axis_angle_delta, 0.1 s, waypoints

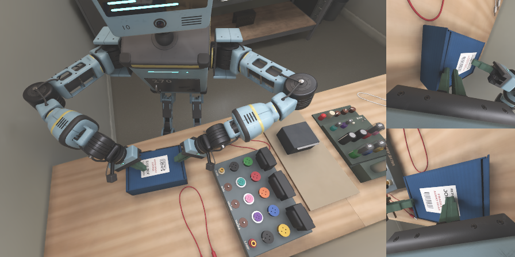R 526 -82 93, 4 44 -90, 30 -86 -41, 0. L 484 58 96, 19 -72 -67, 16 -65 75, 7. Base. Camera 744 155 795, -50 -6 -86, -6 100 -3

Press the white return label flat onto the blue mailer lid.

right position: -0.6 2.3 -1.0; rotation: -0.15 0.84 0.53 0.5
left position: 0.1 0.0 -0.6; rotation: 0.55 0.83 0.12 0.6; gripper: 0.9
base: 0.0 0.0 0.0
